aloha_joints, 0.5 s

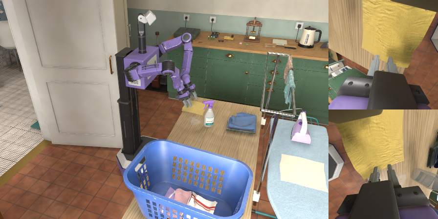R joints 110 1 46 110 -99 -65 52, 452 -1 847, 49 -4 -87, 87 -5 49, 25. L joints 119 22 29 124 -122 -49 42, 462 142 844, 48 -2 -88, -88 6 -48, 25. Torso joints 770. Base. Camera 936 -1914 2032, -29 80 -53, 94 34 -1
[2.086, 0.378, 0.510, 2.162, -2.130, -0.851, 0.726, 0.27, 1.924, 0.022, 0.809, 1.919, -1.731, -1.137, 0.900, 0.27, 0.770, 0.000, 0.000, 0.000]

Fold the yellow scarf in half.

[1.974, 0.297, 0.627, 1.623, -1.030, -0.835, -0.335, 0.40, 1.743, 0.132, 0.955, 1.424, -1.133, -1.145, -0.002, 0.40, 0.770, 0.000, 0.000, 0.000]
